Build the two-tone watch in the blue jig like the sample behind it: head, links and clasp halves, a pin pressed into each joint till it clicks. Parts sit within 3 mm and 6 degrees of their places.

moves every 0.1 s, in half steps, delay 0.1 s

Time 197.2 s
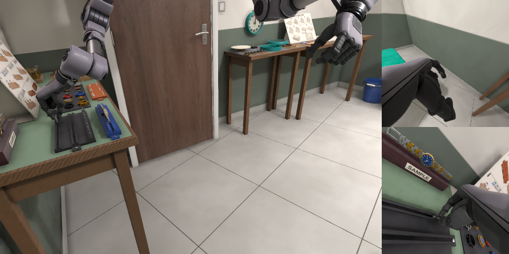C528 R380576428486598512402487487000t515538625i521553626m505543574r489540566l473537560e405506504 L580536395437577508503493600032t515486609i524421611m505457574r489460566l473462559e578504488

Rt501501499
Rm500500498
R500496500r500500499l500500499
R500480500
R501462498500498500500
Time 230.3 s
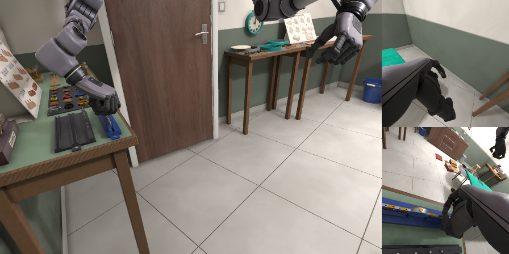C528 R432574414495600498599505513000t515539608i521550610m505544568r488541560l473539555e401500485 L580536395437577508503493600032t515486609i524421611m505457574r489460566l473462559e578504488

hold
hold
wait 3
Rt501502499i500498499
Rt500500499i500499500
Rt500499500i500501500
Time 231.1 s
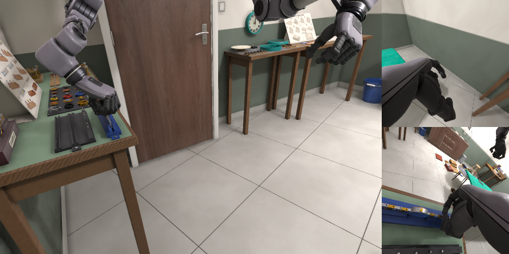C528 R432574414495600498599505513000t515539608i521550610m505544568r488541560l473539555e401500485 L580536395437577508503493600032t515486609i524421611m505457574r489460566l473462559e578504488

Rt500499500
Rt500499500i500502500
Rt500498500i500502500
Rt500494501i500505500
Rt501493500i501507500m500500503r500499503l500499502
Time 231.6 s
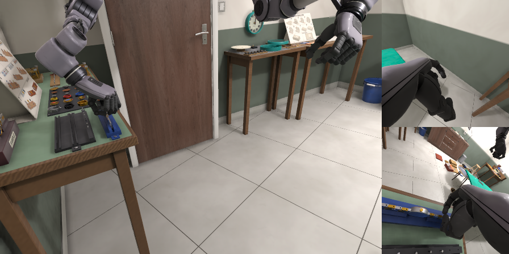C528 R432574414495600498599505513000t515537608i521553610m505544568r488541560l473539555e401500485 L580536395437577508503493600032t515486609i524421611m505457574r489460566l473462559e578504488

Rt500496500m500500504r500499504l500499504
Rt500500499m500500504r500499504
Rt500501500m500500503
Rt500501500r500500502l500500501
R497498498501500498500r500500501l500500501
R490494493505500494500
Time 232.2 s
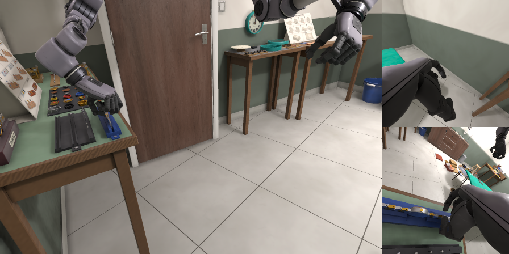C528 R432574414495600498599505513004t516533608i522559610m505543574r489540565l473538559e400500485 L580536395437577508503493600032t515486609i524421611m505457574r489460566l473462559e578504488

R485494489504500491500
R484500488504500491500
R490508493503500492500
R497512498
R499516502
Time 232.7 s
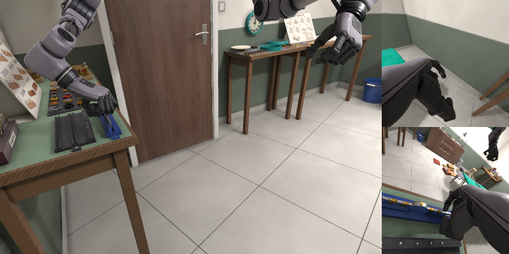C528 R429574412502600501599498513003t516533608i522559609m505543574r489540566l473538559e401499480 L580536395437577508503493600032t515486609i524421611m505457574r489460566l473462559e578504488

R499518502i500501501
R499518502i500502502
hold
Ri500503503
Ri500504504
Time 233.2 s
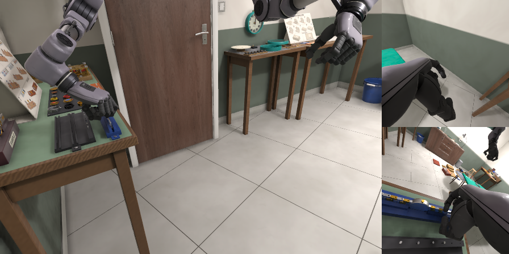C528 R429576412503600501599497513003t516533608i522558607m505543574r489540566l473538559e403500480 L580536395437577508503493600032t515486609i524421611m505457574r489460566l473462559e578504488

hold
Ri500504504
Ri500504505
R497500500i500504505
R491486496i500504505
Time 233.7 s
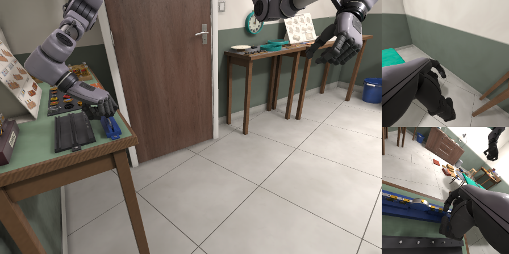C528 R429576412503600501599497513003t516533608i522559608m505543574r489540566l473538559e403500480 L580536395437577508503493600032t515486609i524421611m505457574r489460566l473462559e578504488

R476482485
R456488468i500500499
R452500464i500498497
R464512471i500498497
R481522486
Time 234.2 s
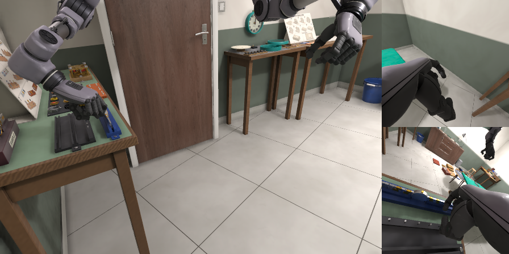C528 R421573406503600501599497513004t516533608i522561611m505543574r489540566l473538559e402497474 L580535395437577508503493600032t515486609i524421611m505457574r489460566l473462559e578504488

R495528496
R500522500
R500510500
hold
hold
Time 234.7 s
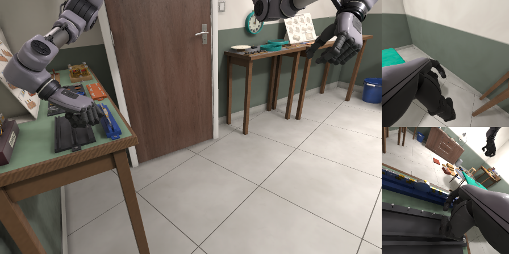C528 R419578404503600501599497513004t516533608i522560609m505543574r489540566l473538559e407499469 L580536395437577508503493600032t515486609i524421611m505457574r489460566l473462559e578504488

hold
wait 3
Rt500503500i500497500
Rt500504500i500495500
Rt500504500
Rt500503500i500495500
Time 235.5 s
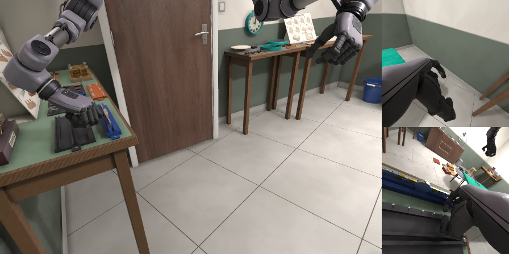C528 R418578404503600501599497513000t516536608i522556610m505543574r489540566l473538559e407499469 L580536395437577508503493600032t515486609i524421611m505457574r489460566l473462559e578504488

Rt500503500i500495500
Rt500503500i500495500
Rt500504500
Rt500501500i500499500
Rt500500499i500499499r500500499
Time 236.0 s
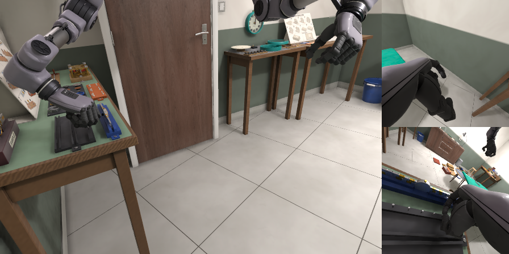C528 R418578404503600501599497513000t515540609i521551610m505543574r489540566l473538559e407499469 L580536395437577508503493600032t515486609i524421611m505457574r489460566l473462559e578504488

Rm500500499l500500499
Rt501501499i500497499m500500498r500500498l500500498
Ri500498499
Rt500502500
Rm500500499
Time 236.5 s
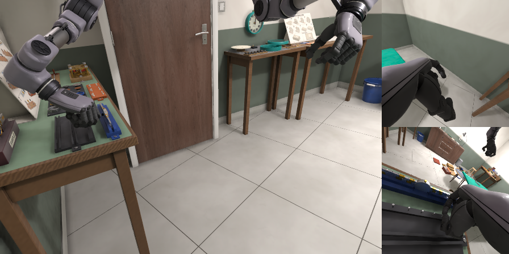C528 R418578404503600501599497513000t516539608i521550610m505543572r489540564l473538558e407499469 L580536395437577508503493600032t515486609i524421611m505457574r489460566l473462559e578504488

R500496500
R500486500
R500470500
R500454500
R515456513
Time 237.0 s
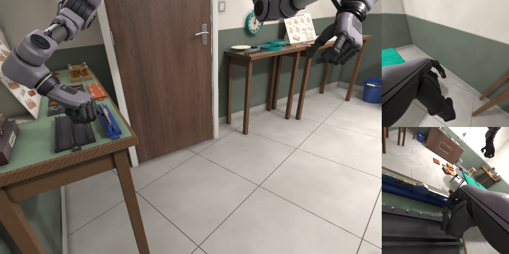C528 R419574404502600501599497513000t515539609i521551610m505543571r489540564l473538557e405498471 L580536395437577508503493600032t515486609i524421611m505457574r489460566l473462559e578504488

R544468538
R563484553
R564496555
R549502541
R531508525
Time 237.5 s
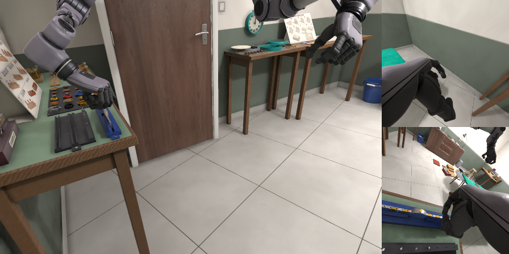C528 R431568415502600501599498513000t515539609i521551610m505543571r489540564l473538557e396495483 L580536395437577508503493600032t515486609i524421611m505457574r489460566l473462559e578504488

R515510511
R506506505
hold
hold
hold
hold
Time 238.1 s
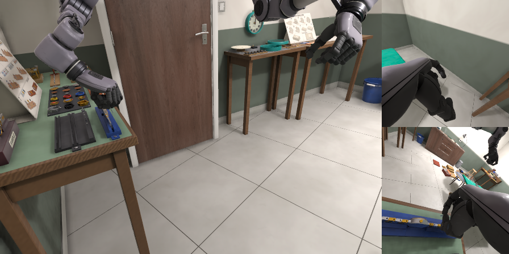C528 R434570418503600501599497513000t515539609i521551610m505543571r489540564l473538557e396496486 L580536395437577508503493600032t515486609i524421611m505457574r489460566l473462559e578504488

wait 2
R494502498495500511500
R489502495488500523500
R489502495487500528500
R489502495487500525500
R494504495491500516500
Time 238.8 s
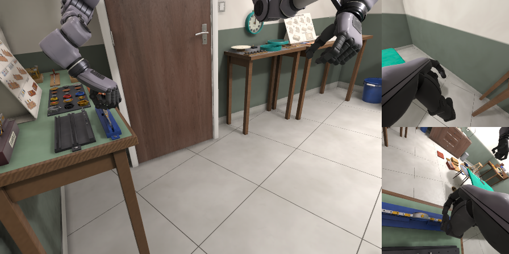C528 R432570417489599495599512513000t515539609i521551610m505543571r489540564l473538557e396497488 L580536395437577508503493600032t515486609i524421611m505457574r489460566l473462559e578504488

R497504498495500506500
R498504499498500503500
R500504500
R502506501
R500508500
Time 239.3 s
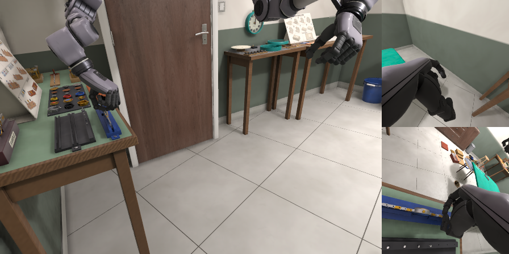C528 R430571416481598490597520512000t515539609i521551610m505543571r489540564l473538557e398499491 L580536395437577508503493600032t515486609i524421611m505457574r489460566l473462559e578504488

hold
hold
hold
R500502500
R500504500
R500504500494500495500
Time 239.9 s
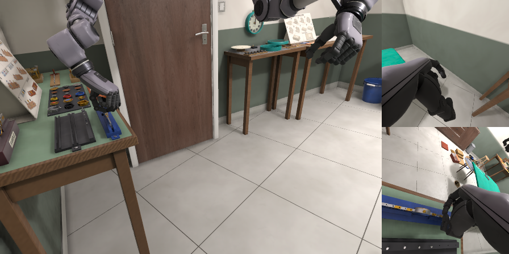C528 R430572416481598490597520512000t515539609i521551610m505543571r489540564l473538557e399500491 L580536395437577508503493600032t515486609i524421611m505457574r489460566l473462559e578504488

R499500502486500492500
R498500503483500493500
R500500503484500491500
R500500500489500495500
hold
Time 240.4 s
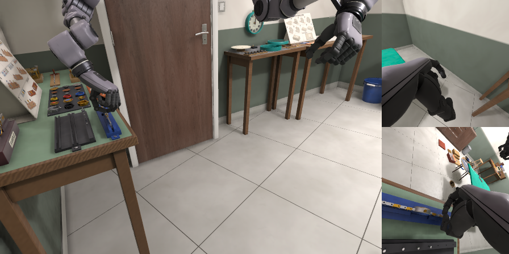C528 R430572416487597479598515510000t515539609i521551610m505543571r489540564l473538557e394495494 L580536395437577508503493600032t515486609i524421611m505457574r489460566l473462559e578504488

R500500500498500499500
hold
hold
hold
R501502498t501502499i500497499
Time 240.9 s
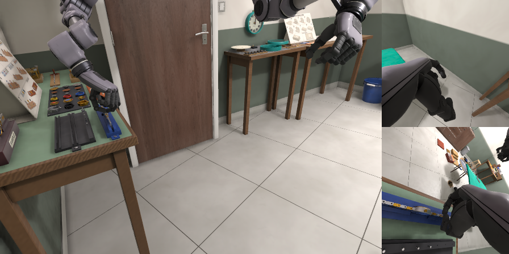C528 R430572416488597477599514510000t515539609i521551610m505543571r489540564l473538557e393494495 L580536395437577508503493600032t515486609i524421611m505457574r489460566l473462559e578504488

R500504500t501504498i499495498m500500499r500500498l500501499
R500508500m500500498r500501498l500501498
R499512502m500500497r500501498
Rt502505498r500501498
R502506501l500500499
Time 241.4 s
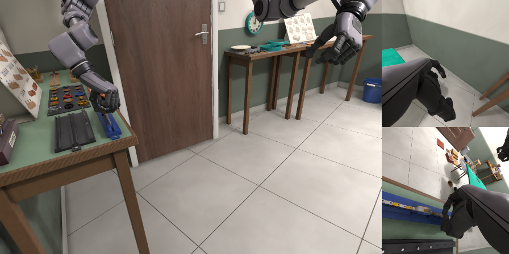C528 R430573415488597477599514510000t515539609i521549610m505543569r489541562l473539556e393495495 L580536395437577508503493600032t515486609i524421611m505457574r489460566l473462559e578504488

hold
hold
Rt501504498i500497498
Rt500501499i500499499
Rt500499500i500501500
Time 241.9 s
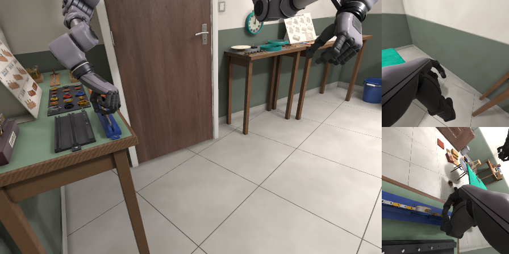C528 R430574416488597477599514510000t515539609i521549610m505543568r488541560l473539555e394496495 L580536395437577508503493600032t515486609i524421611m505457574r489460566l473462559e578504488

hold
Rt500499500
Rt500498500i500501500
Rt500496500i500503500
Rt501492501i501509500m500500502r500499502l500500502
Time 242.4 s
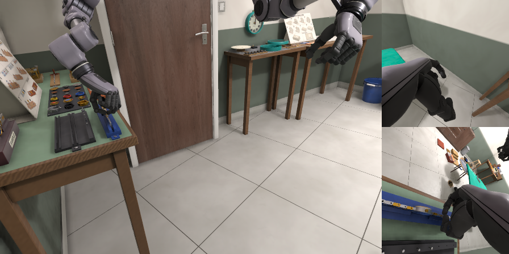C528 R431574416488597477599514510000t514537608i521551610m505543568r488541560l473539555e394496495 L580536395437577508503493600032t515486609i524421611m505457574r489460566l473462559e578504488

Rt501493500m500500504r500499504l500499503
Rt501498500m500500505r500499504l500499503
Rt500502500r500500503l500499502
Rt500503500m500500502r500500502l500500502
R498500499503500500500
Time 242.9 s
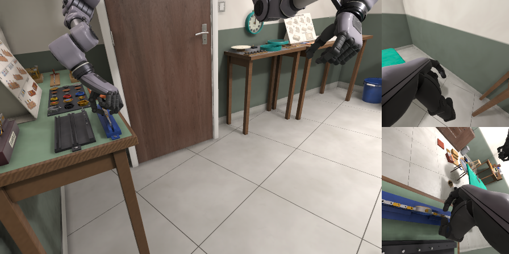C528 R431574416488597477599514510005t515531609i522559610m505543573r489540565l473537558e394496495 L580536395437577508503493600032t515486609i524421611m505457574r489460566l473462559e578504488

R494496498508500496500
R491492496514498491500
R488492493522498487500
R487496491526498485500
R489502492523498485500
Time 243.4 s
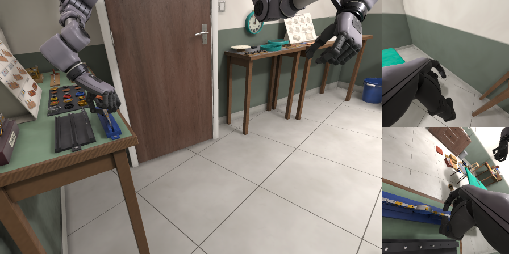C528 R429573415494599487599507512003t515533608i522560610m505543574r489540566l473538559e394495490 L580536395437577508503493600032t515486609i524421611m505457574r489460566l473462559e578504488

R492506494518498489500
R495510496512500494500
R498514499
R499518502
R498520503
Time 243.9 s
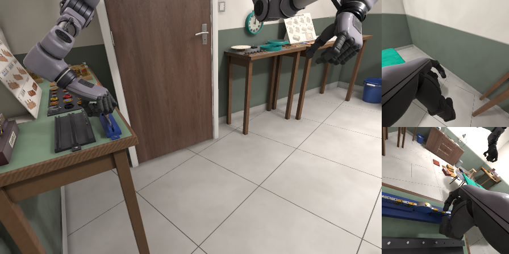C528 R428574414503600502599497513003t515533609i522559608m505543574r489540566l473538559e399498482 L580535395437577508503493600032t515486609i524421611m505457574r489460566l473462559e578504488

R498516503
Ri500501503
Ri500502503
R496508502i500502504
R494506501
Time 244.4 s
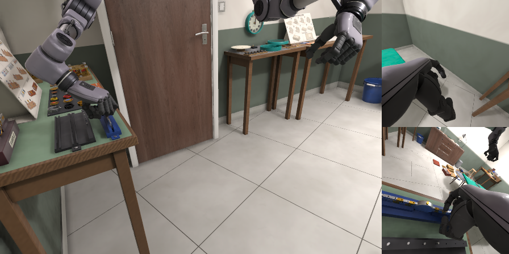C528 R428576414503600502599496513003t515533608i522559608m505543574r489540566l473538559e400499481 L580536395437577508503493600032t515486609i524421611m505457574r489460566l473462559e578504488

R490494500i500502504
R481482496i500502504
R459484488
R444492479i500499499
R450506481i500498498
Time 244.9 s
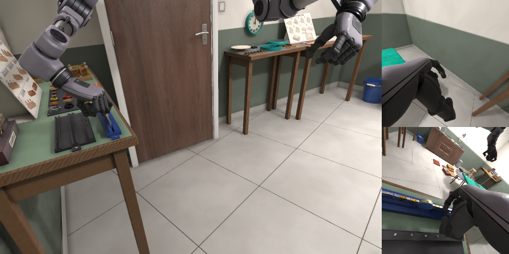C528 R423573413503600502599497513004t515533608i522561612m505543574r489540566l473538559e398496480 L580536395437577508503493600032t515486609i524421611m505457574r489460566l473462559e578504488

R467518488i500499498
R485526497
R496526499i500500499
R500518500
hold
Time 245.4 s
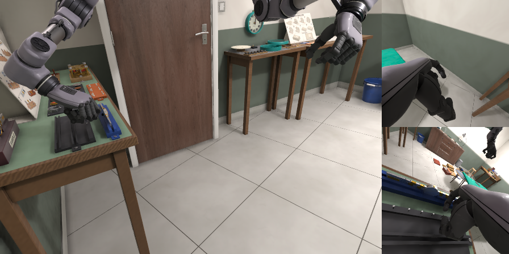C528 R415578410503600502599497513003t515533608i522560610m505543574r489540566l473538559e401497475 L580536395437577508503493600032t515486609i524421611m505457574r489460566l473462559e578504488

hold
hold
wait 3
Rt500503500i500497500
Rt500505500i500495500
hold
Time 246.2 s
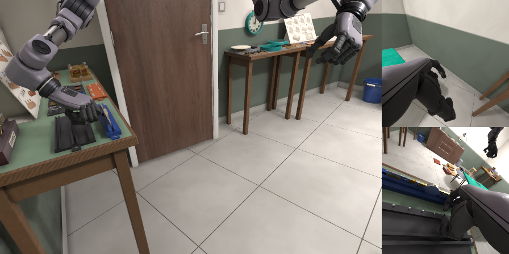C528 R415579410503600502599497513001t515535609i522558610m505543574r489540566l473538559e402497474 L580536395437577508503493600032t515486609i524421611m505457574r489460566l473462559e578504488

Rt500504500i499495500
Rt500503500i500495500
Rt500503500i500496500
Rt500499500i500499500
Rt500500499i500499499m500500499r500500499l500500499
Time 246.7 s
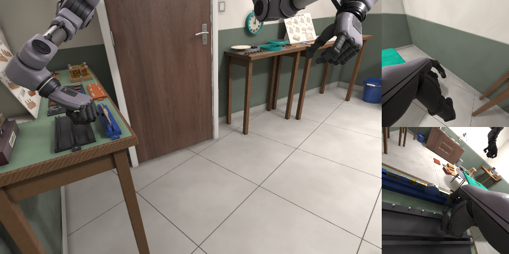C528 R415579410503600502599497513000t515539609i521552610m505543574r489540566l473538559e402497474 L580536395437577508503493600032t515486609i524421611m505457574r489460566l473462559e578504488

Rt501502499i500498499
Rm500500498r500500498l500500498
hold
Rt500501499
R500496500
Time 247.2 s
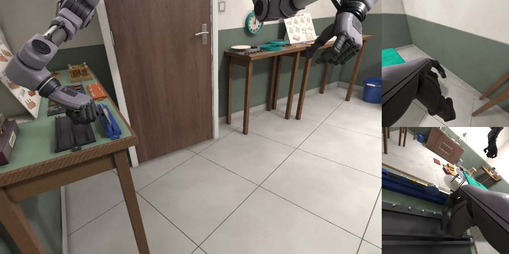C528 R415579410503600502599497513000t516539609i521551610m505543572r489540564l473538557e402497474 L580536395437577508503493600032t515486609i524421611m505457574r489460566l473462559e578504488

R500486500
R500470500
R500456500
R517456510
R549468528
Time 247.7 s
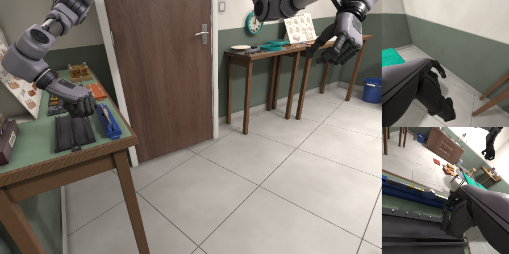C528 R416571410502600501599498513000t515539608i521551610m505543572r489540564l473538557e397494476 L580536395437577508503493600032t515486609i524421611m505457574r489460566l473462559e578504488

R569484541
R574494542
R558502533
R535508520
R516510509
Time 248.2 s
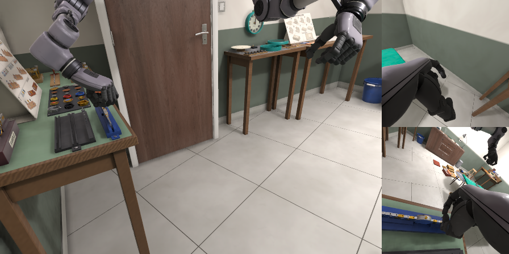C528 R431569420502600502599497513000t515539608i521551610m505543572r489540564l473538557e393493486 L580536395437577508503493600032t515486609i524421611m505457574r489460566l473462559e578504488

hold
hold
hold
hold
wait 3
R491500496501500498500
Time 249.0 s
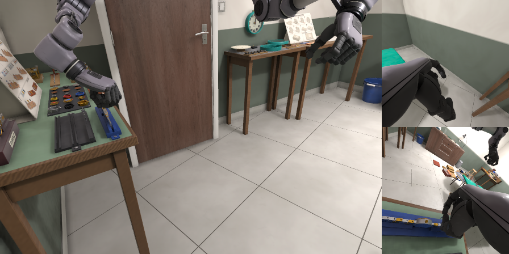C528 R432570420503600502599497513000t515539608i521551610m505543572r489540564l473538557e394494487 L580536395437577508503493600032t515486609i524421611m505457574r489460566l473462559e578504488

R482502491501500496500
R483504490
R491504496
R498506499
R500506500
